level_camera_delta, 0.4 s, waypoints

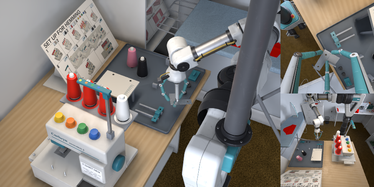R 141 1363 1255, 0 100 0, -9 0 100, 36, tips 0 -24 199, 20 12 200, -23 13 200. Base. Camera 2243, 0 72 69, 100 0 0

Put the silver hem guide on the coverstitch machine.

R500499499500500500485t499505499i491497498m512494497 B475620498
